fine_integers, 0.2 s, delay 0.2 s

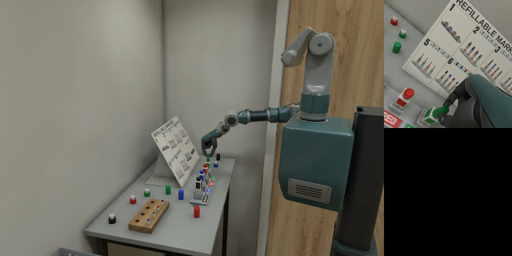R 539 -365 134, 2 0 -100, 97 25 2, 3, tips 15 34 124, 16 58 126, 6 45 63, -10 43 56, -22 42 50. Base. Camera 1 799 617, 46 -85 -26, -88 -48 1
53897,-36519,13393,19097,24757,224,273,1543,3367,12429,1574,5804,12569,633,4477,6325,-993,4324,5561,-2190,4179,5041,0,0,0

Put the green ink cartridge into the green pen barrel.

53915,-36540,12107,19095,24741,240,0,1543,3512,12381,1574,5656,12520,629,4472,6306,-1005,4346,5548,-2152,4180,5033,2,-9,0
